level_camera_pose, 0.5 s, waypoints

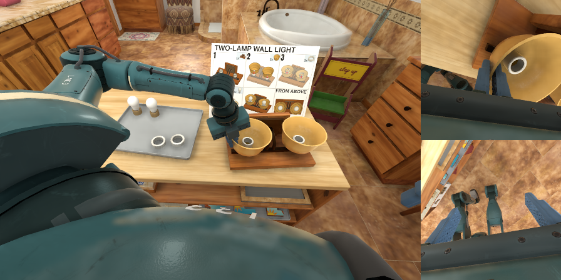R 333 233 58, 0 100 0, 79 0 -61, 110. L 74 418 354, 24 97 8, 94 -26 24, 7. Base. Head 38 49. Camera 516, 0 75 66, 100 0 0
R583558264500600500579500439110 L518604339524597508594474524007 B500500500 E500500

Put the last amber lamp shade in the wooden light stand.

R583558265500600500579500439110 L519604339525596508593473524026
